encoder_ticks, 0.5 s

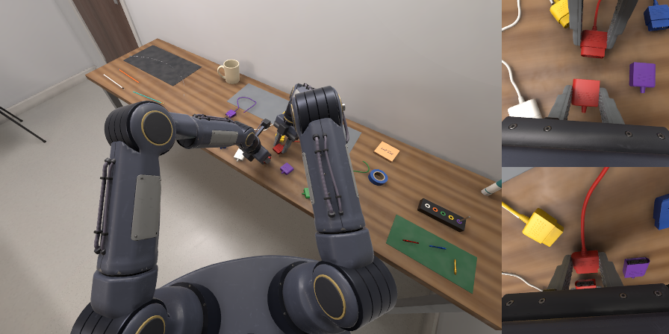R joints -9 67 -40 58 31 73 37, 591 -223 28, -16 27 -95, -87 -50 0, 38. L joints -22 67 9 78 -26 23 -14, 551 -144 28, 24 -40 -88, -86 -51 0, 38. Torso joints 527. Camera 46 -13 710, 56 -9 -82, -16 -99 0
1944,2805,1596,2709,2405,2881,2473,38,1794,2806,2148,2937,1754,2309,1887,38,527

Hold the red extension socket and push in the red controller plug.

1899,2787,1600,2756,2402,2863,2491,27,1801,2788,2154,2950,1754,2316,1879,27,527
